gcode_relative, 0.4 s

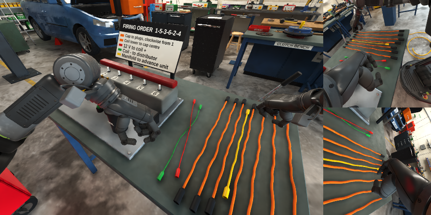R 526 -401 85, 13 -25 -96, 90 43 1, 8, tips 17 31 106, 18 63 107, 6 43 74, -10 41 66, -21 39 59. L 386 55 138, -29 -4 -96, -18 98 1, 8, tips 17 -31 106, 18 -63 108, 6 -43 74, -10 -40 66, -22 -39 60. Base. Head 0 30. Camera 174 -2 444, 76 0 -65, 0 -100 0

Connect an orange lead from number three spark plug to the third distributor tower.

T1 G91 G1 X94.4 Y33.3 Z5.6 A-9.0 B-5.1 C15.3 S7.4
T2 G91 G1 X-19.0 Y-77.4 Z-24.1 A-0.6 B5.1 C-25.1 S7.6
